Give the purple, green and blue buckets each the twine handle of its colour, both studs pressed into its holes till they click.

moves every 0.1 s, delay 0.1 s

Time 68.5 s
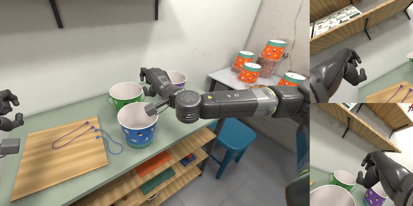C537 R487573375450560563475421556009t517530606i518564608m507543574r490540566l478539559e596554325 L399573337489560579525579444009t517470607i518436608m506457574r490460566l479461560e371590225

hold
hold
hold
hold
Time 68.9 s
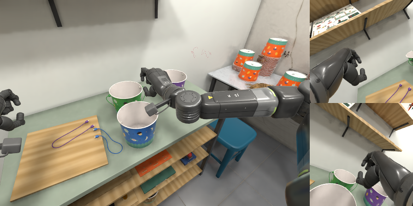C538 R487574374450560562476421556009t517530606i518564608m507543574r490540566l478539559e595554321 L399573337488560579525579443009t517470607i518436608m506457574r490460566l479461560e369590221

hold
hold
hold
R493504500497500498500
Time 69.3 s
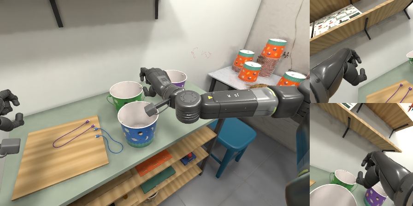C537 R487573375450560563475421556009t517530606i518564608m507543574r490540566l478539559e595554323 L399573337489560579525579444009t517470607i518436608m506457574r490460566l479461560e370590222

R484509498493501496500
R471517495488501494500
R461523495483502491500e457485523
R453528494480502489500e444482525
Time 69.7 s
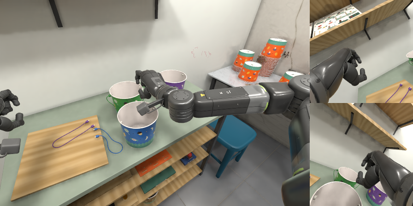C537 R481578374453567557473427563009t517530606i518564608m507543574r490540566l478539559e589553326 L399573337488560579525579444009t517470607i518436608m506457574r490460566l479461560e369590222

R449530494478502488500e437481523
R445535493476502487500
R444532493475502487500
R443536492474503487500
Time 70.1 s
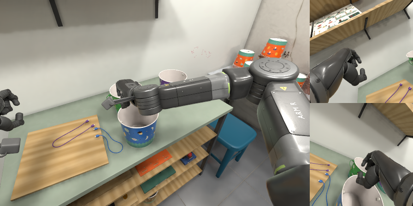C538 R462591371467588535465454582009t517530606i518564608m507543574r490540566l478539559e565546335 L399573337489560579525579444009t517470607i518436608m506457574r490460566l479461560e370590222

R446535493476503487500e427502501
R454534493480502489500e435509497
R466533495485501493500e450513495
R481536496490501496500
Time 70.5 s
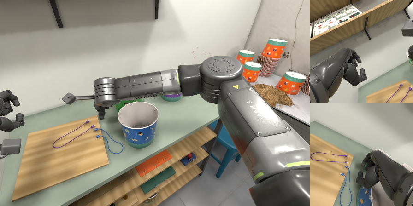C537 R441606368484599505463490592009t517530606i518564608m507543574r490540566l478539559e537547336 L399574337488560579525579444009t517470607i518436608m506457574r490460566l479461560e370590222

R492534499495501498500
R499537499
R501537500
R501536500
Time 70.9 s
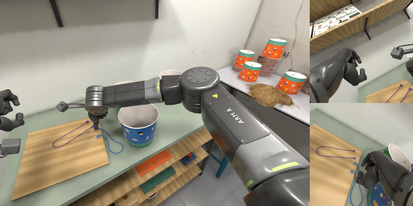C537 R436620366489599495464501593009t517530606i518564608m507543574r490540566l478539559e527555335 L400573337489560579525579444009t517470607i518436608m506457574r490460566l479461560e370590222

R501533500e496516498
R501523500e496510498
R501513500e498507499
R501506499
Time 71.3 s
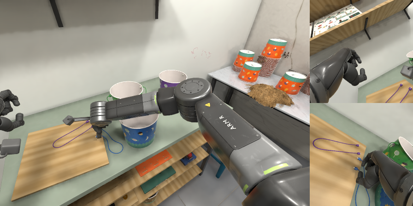C537 R436634367489599495464500593009t517530606i518564608m507543574r490540566l478539559e526562335 L399574337489560579525579444009t517470607i518436608m506457574r490460566l479461560e370590222

hold
hold
hold
hold
hold
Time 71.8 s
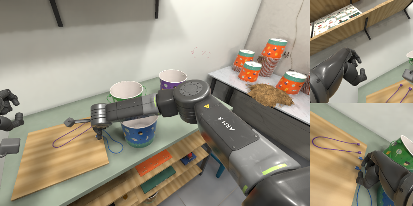C538 R435635366489599496464500593009t517530606i518564608m507543574r490540566l478539559e525563335 L400573337489560579525579444009t517470607i518436608m506457574r490460566l479461560e370590222

hold
R502498500
hold
hold
R502499499
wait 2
R500501501500499500500
R498504502500498500500
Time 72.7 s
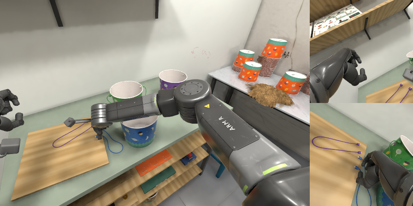C538 R436635366489599496464500593009t517530606i518564608m507543574r490540566l478539559e526563335 L399573337489560579525579444009t517470607i518436608m506457574r490460566l479461560e370590222

R496508502500497500500
R495511502500497500500
R496513502500497501500
R498513501t500503500i500497500
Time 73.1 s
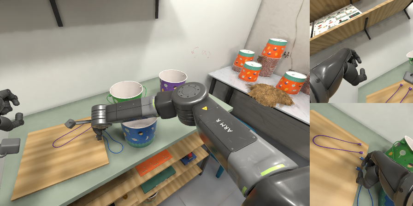C538 R434638367489599495461500592009t517530606i518564608m507543574r490540566l478539559e524565334 L399573337489560579525579444009t517470607i518436608m506457574r490460566l479461560e370590222

R500509500t500505500i500495500
R501506500i500495500
Ri500495500
Ri500495500
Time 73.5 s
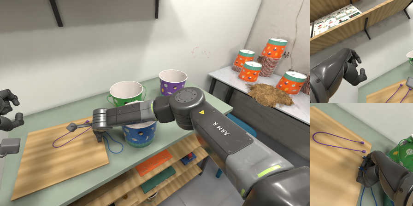C538 R433642368489599495459500591003t517534607i518560608m507543574r490540566l478539559e523568333 L400573337489560579525579444009t517470607i518436608m506457574r490460566l479461560e370590222

R501500499t500497500i500499500
Rt501504496i501494496m500500498r500500498l501500499
R501498499t502511493i503489492m500500497r500500497l501500497
R501494499t502516491i503486491m500500497
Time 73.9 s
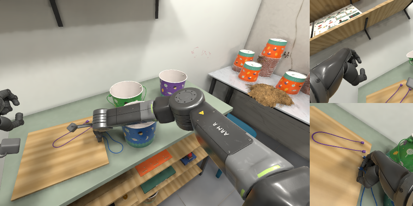C538 R433643368488599495459500591002t517533606i518557607m507543574r490540566l479539559e523569333 L400573337489560579525579444009t517470607i518436608m506457574r490460566l479461560e370590222

R501488500t502514493m500500497r500500497l501500497
R502485500t502515493i500485492m500500497r500500497
R502486500m500500497l500500498
R501489499m500500497r500500497l500500498
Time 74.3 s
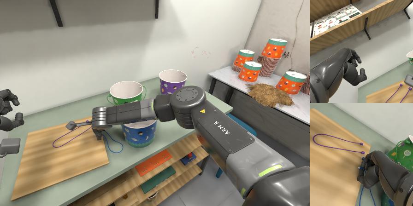C538 R433639368488599495459500591000t517536605i519556607m507543570r490540562l479540556e524567334 L400573337489560579525579444009t517470607i518436608m506457574r490460566l479461560e370590222

R501493499t503515492m500500497l500500498
Re498495500
Ri503485490m500500497r500501498l500501498
hold
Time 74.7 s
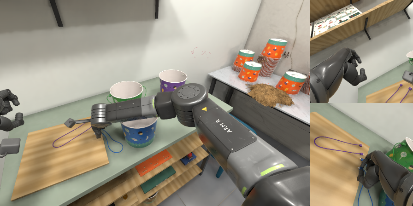C538 R433637368488599495459500591000t517536605i519556608m507543566r490540559l479540553e524565334 L400573337489560579525579444009t517470607i518436608m506457574r490460566l479461560e370590222

hold
R498499494500495500500m500501499r500501498l500501499
R494499488500490500500
R488499477500481500500
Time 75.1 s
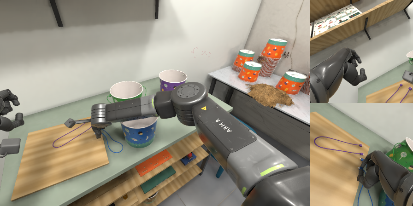C538 R433637367489599495457500591000t518536605i519556607m507544564r490541557l478541552e524565334 L399573337489560579525579444009t517470607i518436608m506457574r490460566l479461560e370590222

R483499468500474500500m500501499r499502499
R479499461501469500500
R477499457500466500500e490500496
R476498456500465501500e487501495
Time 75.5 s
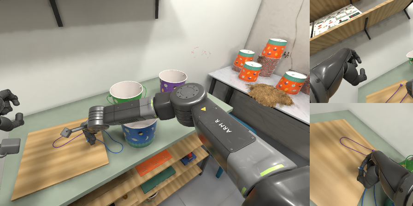C538 R426637356492599492431500572000t518536605i519556607m507545563r490543556l478541551e523565334 L399573337489560579525579444009t517470607i518436608m506457574r490460566l479461560e370590222

R476498457500465501500
R479500460500468501500
R482502465500471500500
R488506476500480500500
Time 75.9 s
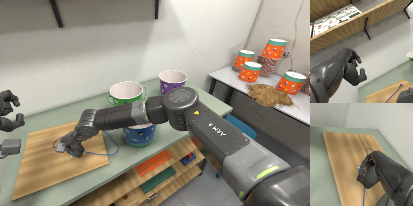C537 R417638339496599488406500533000t518536605i519556607m507545562r490543556l478542551e517568332 L399574337489560579525579444009t517470607i518436608m506457574r490460566l479461560e370590222

R493510485500487500500t502512494i503489493
R498511494t501504498i501496498
R500509497t500499500i500501500
R501505499t500499500
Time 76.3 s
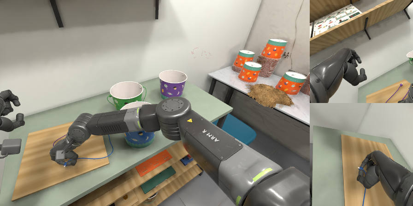C537 R413641332499599488401501513000t518535605i519556608m507545562r490543556l478542551e513574329 L400574337489560579525579444009t517470607i518436608m506457574r490460566l479461560e371590222

Rt500498500i500501499
Rt500497500i500501499
Rt500494501i499506499m500499502r500499501l500499501
Rt500494501i499507500m500499506r500499502l500499504
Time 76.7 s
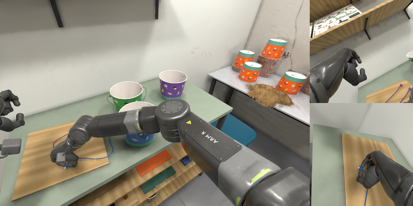C537 R413643332499599488401500513004t518533606i518558607m507545562r490543556l478542551e513575329 L400574337489560579525579444009t517470607i518436608m506457574r490460566l479461560e370590222

Rt500498500i499505500r500498506l500499503
Rt500501500m500500506r500499504l501499505
Rm500500506r501497504l501499504
R501498500r501498503l501499504
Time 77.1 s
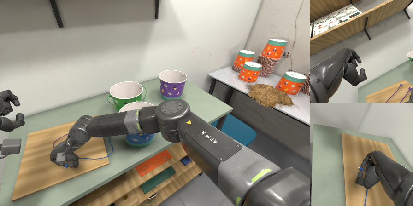C537 R413643332499599488401500513010t518529606i518564607m507544569r490541561l478540555e513575329 L400574337489560579525579444009t517470607i518436608m506457574r490460566l479461560e370590222

R501495500m499500503r500499503 L501502500498500501500
R502490500 L500508502496500502500
R504486505500503501500m500500501l500500501 L497521507490500503500
R507484513500509501500r500501501e506484507 L495537511482501506500
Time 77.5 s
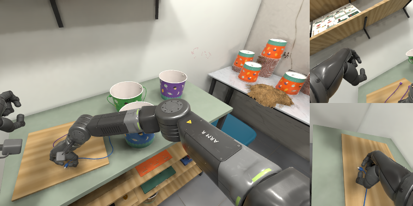C537 R413641332499599488401500513009t518530606i518565607m506544573r490539564l479539559e513574329 L399575337488562577524578442009t517470607i518436608m506457574r490460566l479461560e370590222

R511485525500517500500r500501501 L495551514474503508500
R516489538500525500500r500501501 L496560513469505510500
R519492545500530500500r500500501 L498560509468507511500
R521494546500532500500r500500501 L501556504469510510500
